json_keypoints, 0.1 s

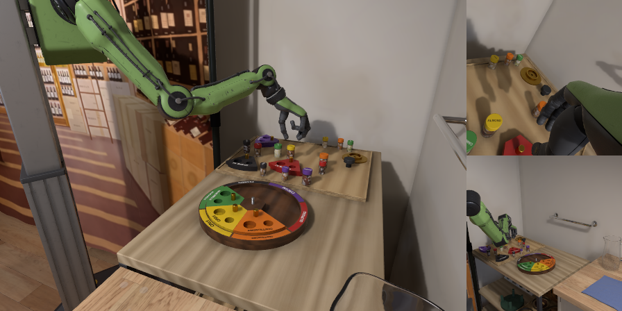R 618 -371 123, 0 -1 -100, 82 -57 1, 26, tips 15 26 124, 24 68 126, 6 67 125, -10 40 66. Base. Camera -42 -1064 444, 48 79 -38, 85 -53 -2
{"arm": {"points": [617.6, -369.1, 242.9, 598.5, -357.4, 122.8, 636.5, -383.6, 123.1], "thumb": [15.0, 26.4, 124.0], "index": [24.0, 67.6, 125.6], "middle": [6.1, 67.4, 124.9], "ring": [-9.9, 40.4, 65.7]}, "base": [0.0, 0.0, 0.000]}

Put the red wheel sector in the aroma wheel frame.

{"arm": {"points": [617.0, -368.7, 218.8, 597.8, -357.0, 98.6, 635.8, -383.2, 98.9], "thumb": [15.2, 26.1, 124.0], "index": [23.9, 67.7, 125.6], "middle": [6.1, 68.0, 124.9], "ring": [-9.9, 40.4, 65.1]}}
